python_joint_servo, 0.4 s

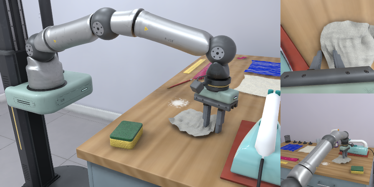R joints 8 68 13 38 -12 77 -72, 756 -44 13, -2 1 -100, -95 30 2, 29. Torso joints 432. Camera 898 -727 379, -45 82 -36, 88 48 -2
arm.servo_j([0.131, 1.186, 0.221, 0.655, -0.205, 1.336, -1.258])
arm.gripper.move(0.029)
torso.move(0.432)

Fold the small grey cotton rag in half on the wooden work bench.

arm.servo_j([0.132, 1.189, 0.221, 0.659, -0.205, 1.330, -1.258])
arm.gripper.move(0.017)
